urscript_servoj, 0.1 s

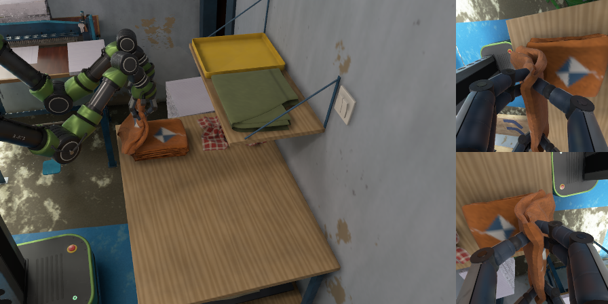R joints -36 34 90 159 99 33, 564 96 1065, -14 1 -99, -98 10 14, 1, tips 0 -7 141, 12 11 145, -12 11 145. L joints 3 24 107 12 -104 168, 576 226 1062, -20 0 -98, 94 -28 -19, 2, tips 0 8 141, 12 -11 145, -12 -12 145. Torso joints 683. Base. Camera 450 -1131 2057, 26 67 -70, 95 -31 6
servoj([-0.6249, 0.5972, 1.5714, 2.7790, 1.7227, 0.5845]) # right
rq_move(253) # right
set_thumb([0.000, -0.007, 0.141]) # right
set_index([0.012, 0.011, 0.145]) # right
set_middle([-0.012, 0.011, 0.145]) # right
servoj([0.0515, 0.4246, 1.8678, 0.2124, -1.8144, 2.9302]) # left
rq_move(251) # left
set_thumb([0.000, 0.008, 0.141]) # left
set_index([0.012, -0.011, 0.145]) # left
set_middle([-0.012, -0.012, 0.145]) # left
set_torso([0.683])
set_base([0.000, 0.000, 0.0000])

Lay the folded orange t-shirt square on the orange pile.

servoj([-0.6117, 0.6148, 1.5153, 2.7856, 1.6920, 0.5839]) # right
rq_move(255) # right
set_thumb([0.000, 0.009, 0.133]) # right
set_index([0.012, -0.005, 0.138]) # right
set_middle([-0.012, -0.005, 0.137]) # right
servoj([0.0510, 0.4422, 1.8108, 0.2160, -1.7830, 2.9277]) # left
rq_move(255) # left
set_thumb([0.000, -0.008, 0.133]) # left
set_index([0.012, 0.005, 0.138]) # left
set_middle([-0.012, 0.004, 0.138]) # left
set_base([0.000, 0.000, 0.0001])
